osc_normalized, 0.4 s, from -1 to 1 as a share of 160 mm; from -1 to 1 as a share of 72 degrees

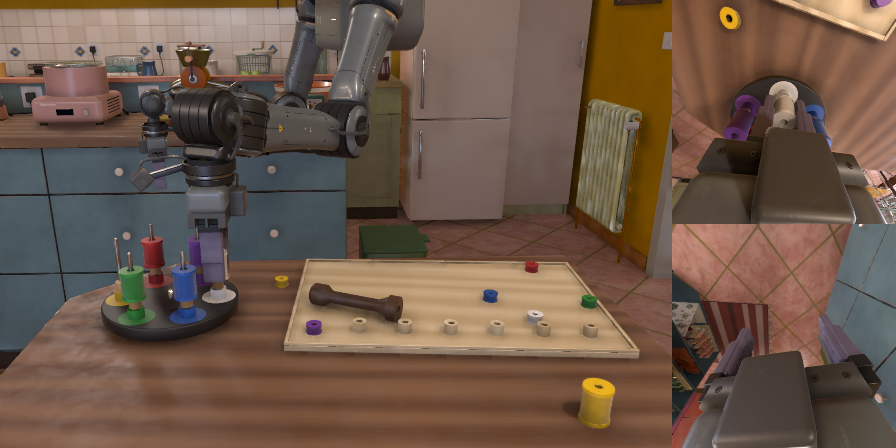R 497 -261 838, 0 0 -100, 0 -100 0, 94. L 427 640 925, 0 0 -100, 25 97 0, 28. Base. Camera 484 1438 1247, -26 -91 -31, -96 28 -1

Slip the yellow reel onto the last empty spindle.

[0.000, 0.000, 0.000, 0.000, 0.000, 0.000, -1.00, 0.000, 0.000, 0.004, 0.000, 0.000, 0.000, 0.05, 0.000, 0.000, 0.000]
